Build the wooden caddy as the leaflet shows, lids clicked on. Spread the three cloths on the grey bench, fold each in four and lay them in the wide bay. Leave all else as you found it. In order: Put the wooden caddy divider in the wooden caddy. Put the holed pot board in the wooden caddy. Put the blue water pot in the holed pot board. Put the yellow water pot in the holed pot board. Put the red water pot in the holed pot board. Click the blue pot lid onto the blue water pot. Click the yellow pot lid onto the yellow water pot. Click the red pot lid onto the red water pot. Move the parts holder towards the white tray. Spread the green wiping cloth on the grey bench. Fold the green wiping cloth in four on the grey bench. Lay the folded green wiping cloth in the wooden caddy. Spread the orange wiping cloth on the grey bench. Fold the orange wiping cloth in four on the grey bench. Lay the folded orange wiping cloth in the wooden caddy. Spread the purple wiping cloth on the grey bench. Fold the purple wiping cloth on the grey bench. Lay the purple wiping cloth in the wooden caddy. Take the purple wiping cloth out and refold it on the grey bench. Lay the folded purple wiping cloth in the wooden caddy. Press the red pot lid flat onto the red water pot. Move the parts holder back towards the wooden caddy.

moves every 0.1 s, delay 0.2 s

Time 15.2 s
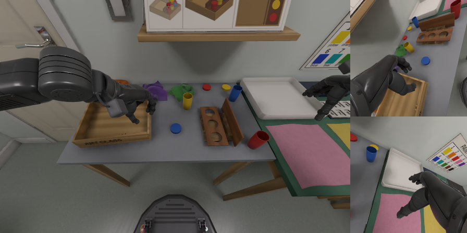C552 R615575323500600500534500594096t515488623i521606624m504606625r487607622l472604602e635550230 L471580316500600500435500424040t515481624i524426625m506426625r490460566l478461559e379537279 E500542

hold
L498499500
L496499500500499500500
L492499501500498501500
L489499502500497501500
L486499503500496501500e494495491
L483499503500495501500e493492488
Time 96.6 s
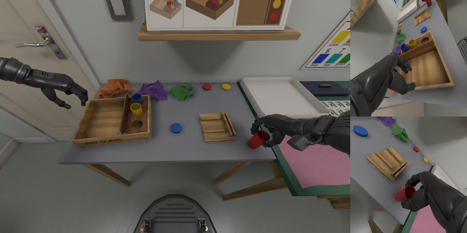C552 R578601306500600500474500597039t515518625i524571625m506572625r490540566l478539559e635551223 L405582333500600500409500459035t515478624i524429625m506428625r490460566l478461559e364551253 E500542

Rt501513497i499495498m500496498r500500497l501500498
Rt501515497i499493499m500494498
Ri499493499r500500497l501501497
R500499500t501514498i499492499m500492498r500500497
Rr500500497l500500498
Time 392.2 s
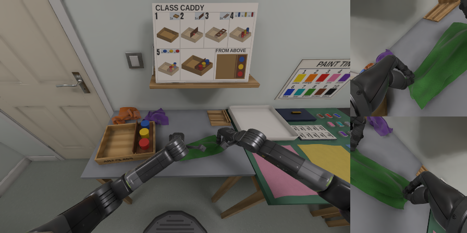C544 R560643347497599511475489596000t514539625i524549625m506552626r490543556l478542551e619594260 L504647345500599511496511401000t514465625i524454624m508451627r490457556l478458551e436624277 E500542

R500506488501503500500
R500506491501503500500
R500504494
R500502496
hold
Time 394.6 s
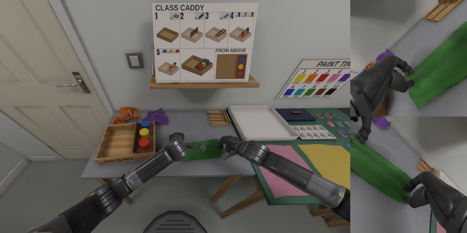C544 R562647339498599510482489598023t515527625i524563628m506567625r490541561l479539556e622594253 L504647345500599511496511401023t515473625i525436627m507435626r490460563l479460555e436624277 E500542

Rr500500502l501500501 Ll500500502
Rr500500502
Rr500500502
L499498500l500500501
R499498500r500499501
Ll500501501
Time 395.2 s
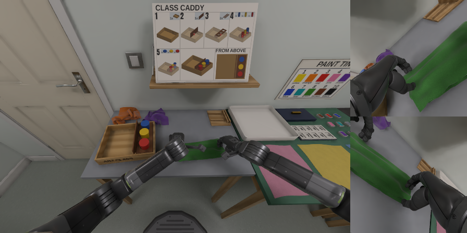C544 R562647339498599510482489598036t515521625i523572626m506572625r490541565l479539559e622594253 L504647345500599511496511401036t515479625i523428626m506428626r490460566l478460558e436624277 E500542

hold
R499498500 L499498499l501501501
hold
L499499500
hold
hold
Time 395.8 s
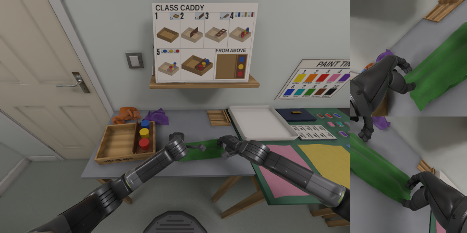C544 R562647339498599510482489598036t515521625i523572626m506572625r490540566l479539559e622593253 L504647345500599511496511401036t515479625i523428626m506428626r490460566l479461560e436624277 E500542

hold
R499497499 L500489499
R499494499 L500480499500501500500
R500490499 L500477500499505500500
R500488499 L500481500499510500500
R500487499 L500484500499514500500
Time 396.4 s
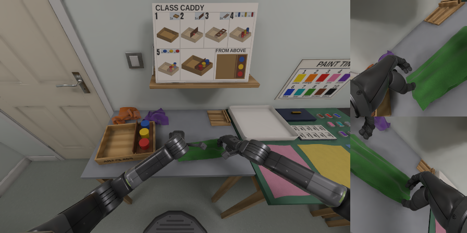C544 R562646339498599511482489598036t515521625i523572626m506572625r490540566l479539559e622593253 L505642344501599511494511401036t515479625i523428626m506428626r490460566l479461560e437623279 E500542

R499487500500499501500 L500485500499516500500
R500488500501498502500 L500486501499516500500
R501488500501498502500 L500487501499516500500
R502488500501497502500 L501489501499516500500
R502487501501497502500 L501490500499516500500
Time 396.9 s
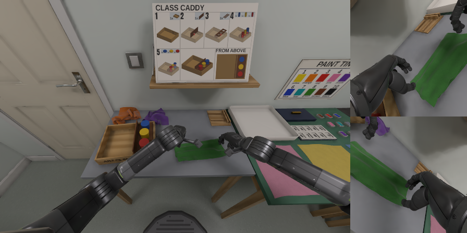C544 R562640338496599511481488597036t515521625i523572626m506572625r490540566l479539559e624590253 L505635345502600509472509404036t515479625i523428626m506428626r490460566l479461560e432620283 E500542

R503487502501497502500 L500491501499516500500
R502488502501497503500 L500492501499515500500
R503489502501497503500 L500493502499515500500
R504489502501497502500 L501495502499516500500
R505489503501497502500 L501496502499516500500
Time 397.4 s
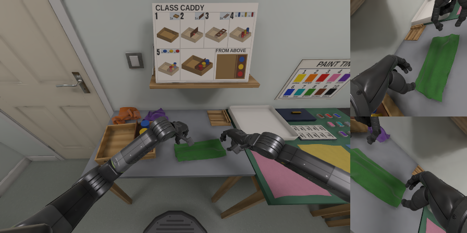C544 R564634339491599513476486596036t515521625i523572626m506572625r490540566l479539559e627584252 L506630345504600506444507417036t515479625i523428626m506428626r490460566l479461560e427615287 E500542

R505489503502497502500 L501496502499515500500
R504490502501498502500 L500497501499512500500
R502493501501499502500 L500498501500509500500e496493506
R500496501
hold
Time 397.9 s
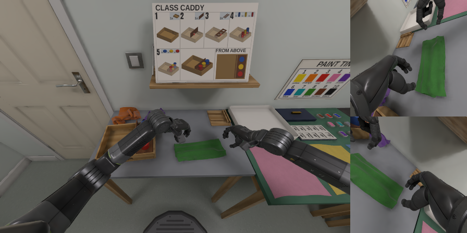C544 R566629341487598514472483594036t515521625i523572626m506572625r490540566l479539559e629579250 L507628346504600503425505434036t515479625i523428626m506428626r490460566l479461560e424611291 E500542

hold
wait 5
R499499499499501501500
R498499499498503503500
R497498499497505505500
R496498499496506507500
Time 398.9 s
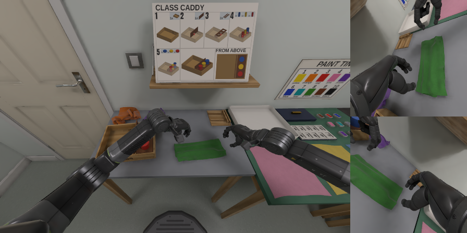C544 R566629341486598514473482595036t515521625i523572626m506572625r490540566l479539559e629579250 L507628346504600504423506436036t515479625i523428626m506428626r490460566l479461560e424610292 E500542

R495498500495507508500
R494498500494509510500e499500503
R493498500493511512500e500499503
R493498500492513513500e500499502
R492497501492514514500e499501503
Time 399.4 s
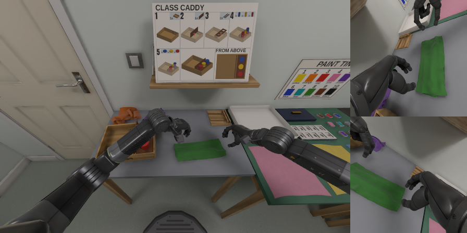C544 R564628341474596509486487598036t515521625i523572626m506572625r490540566l479539559e628580251 L507628346504600504423506436036t515479625i523428626m506428626r490460566l479461560e424610292 E500542

R492496501491516516500e499501502
R491497501489517518500e499502503
R492495502488519518500e499501503 L499499499
R491495502487520519500e498501504
R491494503486521520500e498501505
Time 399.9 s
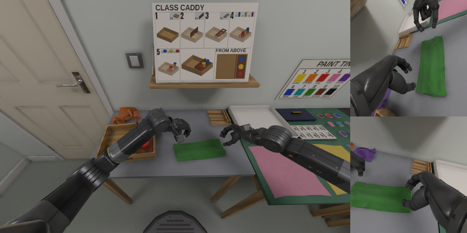C544 R559627341450587504514503599036t515521625i523572626m506572625r490540566l479539559e628580252 L507628346504600504423506436036t515479625i523428626m506428626r490460566l479461560e424610292 E500542

R491495503485522521500e498502505
R492495504484524521500e499502504
R493495505484525522500e498502504
R494496505483525522500e498502504
R495496505482526522500e498501505
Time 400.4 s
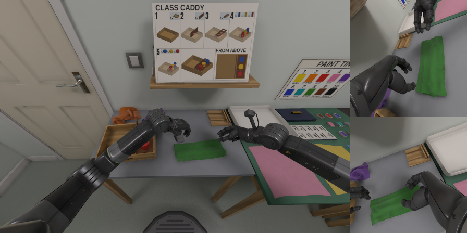C544 R554624343425565510543537582036t515521625i523572626m506572625r490540566l479539559e627581255 L507628346504600504423506436036t515479625i523428626m506428626r490460566l479461560e424610292 E500542

R495496505480527523500e498501506
R495496505480528523500e498502505
R496497505479529522500e497502506
R497498504478529521500e497501507
R498500504478529521500e497501507
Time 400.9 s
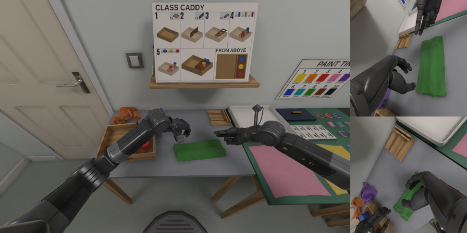C544 R552621347413538532549578539036t515521625i523572626m506572625r490540566l479539559e626582257 L507628346504600503423506436036t515479625i523428626m506428626r490460566l479461560e424610292 E500542

R498501503477529521500e497501507
R498501501477529520500
R498502499476529519500e497501506
R498503498476529518500
R497503498475529517500e497500507
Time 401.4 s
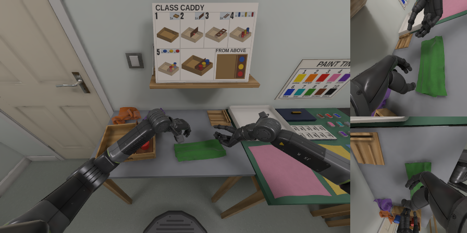C544 R551621351427526563520597484036t515521625i523572626m506572625r490540566l479539559e624583261 L507628346504600504423506436036t515479625i523428626m506428626r490460566l479461560e424610292 E500542

R496504496475529516500
R496503495475528515500e498499507
R496503493475528515500e498499506
R496502492476527514500e498499506
R495502490477526512500e498500505
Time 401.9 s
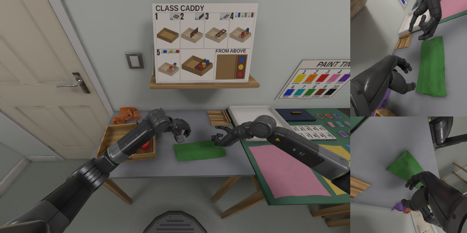C544 R551624350456540580473579445036t515521625i523572626m506572625r490540566l479539559e623584264 L507629346504600504423506436036t515479625i523428626m506428626r490460566l479461560e424610292 E500542

R494502490477524511500e498500505
R493500490477523511500e497499506
R493500490477522510500e497499506
R493500489478521508500
R493499489480520507500
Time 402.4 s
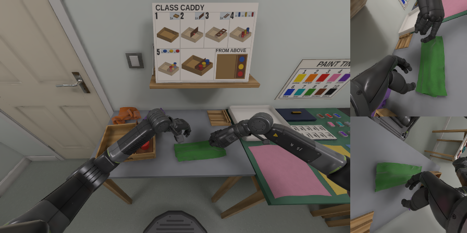C544 R550626346478563574435547440036t515521625i523572626m506572625r490540566l479539559e622583267 L507628346504600504423506436036t515479625i523428626m506428626r490460566l479461560e424610292 E500542

R493498489481519507500
R493497490482517506500
R493497491483516505500
R493497492485514504500e499497505
R494496492486513504500
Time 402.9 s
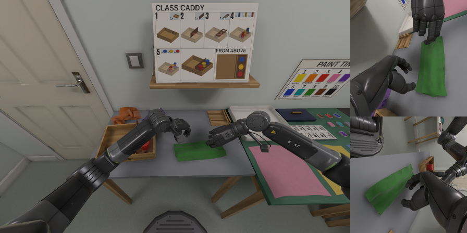C544 R547627339491587549410514459036t515521625i523572626m506572625r490540566l479539559e620584269 L507629346504600504423506436036t515479625i523428626m506428626r490460566l479461560e424610292 E500542

R495496493487511503500
R495497494489509503500
R495497495491508502500
R496497496493506501500
R496497496495505501500
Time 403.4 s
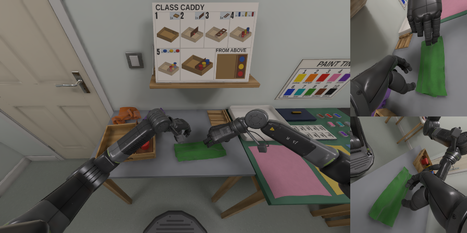C544 R545627335493596528402500478036t515521625i523572626m506572625r490540566l479539559e620583271 L507628346504600503423506436036t515479625i523428626m506428626r490460566l479461560e424610292 E500542

R497498497496503501500
hold
hold
R497501498 L503499500499503500500
R493503498500501500500 L508499501499506500500
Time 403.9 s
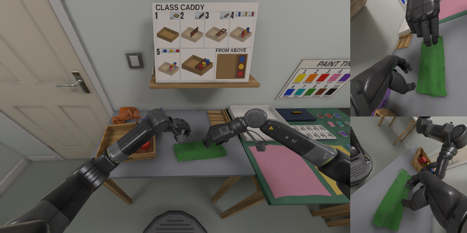C544 R543626334493598520401496486036t515521625i523572626m506572625r490540566l479539559e619583272 L507628346504600504423506436036t515479625i523428626m506428626r490460566l479461560e424610292 E500542

R490506497 L513500503498509500500
R488508497 L515501504498510499500
R488509497 L516503504498511499500
R489509497 L516503504498511499500
R490510497 L514504504498512499500
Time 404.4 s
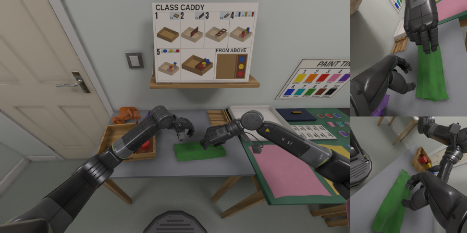C544 R541628333493598520401496487036t515521625i523572626m506572625r490540566l479539559e618584273 L511629347504600501418504443036t515479625i523428626m506428626r490460566l479461560e428608295 E500542

R491510497 L514505503498512499500
R492510498 L513507503498512500500
R494510499 L513507503498511500500
R496511499 L513508503498511499500
R497511498 L512509502498511499500
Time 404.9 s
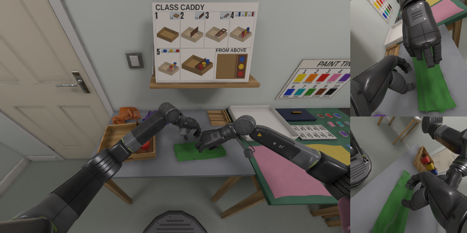C544 R536634332493598520401496487036t515521625i523572626m506572625r490540566l479539559e616588274 L520632349505600495407503464036t515479625i523428626m506428626r490460566l479461560e435604299 E500542

R498512498 L511510502498512499500
R499512499 L511511502499511499500
R499512500 L510516501499508500500
R499512499 L509519501e512495502
R499510499 L506518500500501500500e506494503
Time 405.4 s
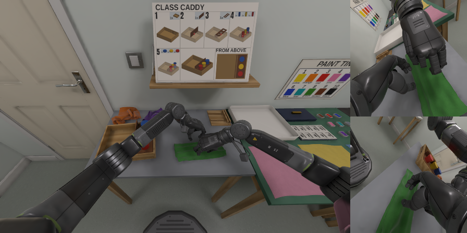C544 R534640332493598520401496487036t515521625i523572626m506572625r490540566l479539559e614590273 L526637351504599491402503482036t515479625i523428626m506428626r490460566l479461560e445601302 E500542

R499506499 L504513501e502495503
R499502499 L501507499e501497502
L500502499e500499501
hold
hold
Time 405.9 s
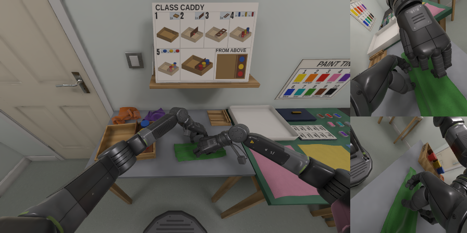C544 R534646332493598520401496487036t515521625i523572626m506572625r490540566l479539559e613592273 L530646351503599489401502487036t515479625i523428626m506428626r490460566l479461560e448599303 E500542

hold
R499500500 L499499499
R499501500 L499500498500500499500
R499502500501500499500 L499501498
R499501500 L499501498
hold
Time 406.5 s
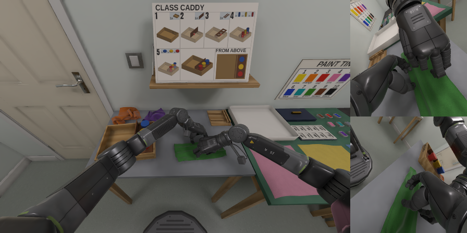C544 R534646332493598520401496487036t515521625i523572626m506572625r490540566l479539559e613592273 L530646351504599490401503487036t515479625i523428626m506428626r490460566l479461560e448599303 E500542

hold
R499499499
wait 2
R499500499 L499501499
R499503500 L500503499
R499504500 L500504498
R499505500 L500503498
